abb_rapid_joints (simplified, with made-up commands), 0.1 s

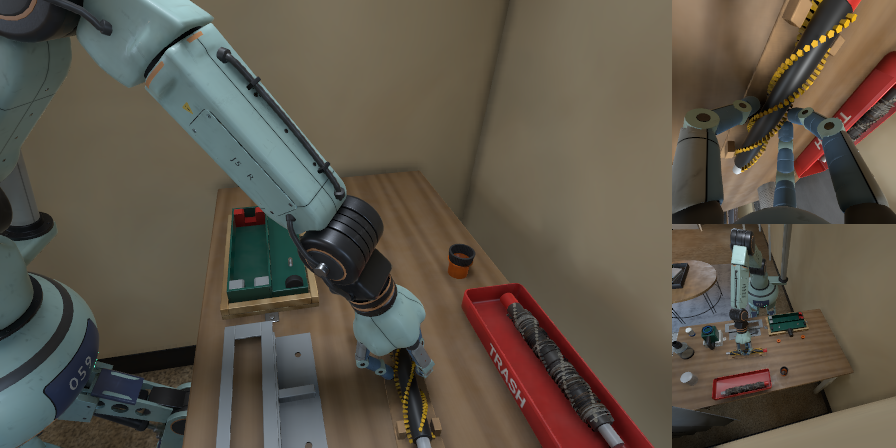R joints 10 29 101 26 16 -35, 577 -85 37, 41 2 -91, 91 3 41, 26, tips 0 -38 147, 9 8 149, -9 8 149. Torso joints 146. Base. Camera 455 -423 517, 3 82 -57, 100 -4 -1
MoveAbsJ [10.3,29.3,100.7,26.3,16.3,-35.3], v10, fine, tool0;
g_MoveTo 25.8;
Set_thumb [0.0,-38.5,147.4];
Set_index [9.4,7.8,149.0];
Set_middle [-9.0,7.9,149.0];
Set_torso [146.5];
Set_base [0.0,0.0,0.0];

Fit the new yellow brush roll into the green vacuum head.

MoveAbsJ [10.3,29.4,100.7,26.3,16.3,-35.3], v20, fine, tool0;
g_MoveTo 7.7;
Set_thumb [0.0,-25.5,143.5];
Set_index [-4.6,-3.2,139.0];
Set_middle [5.0,-3.1,139.0];
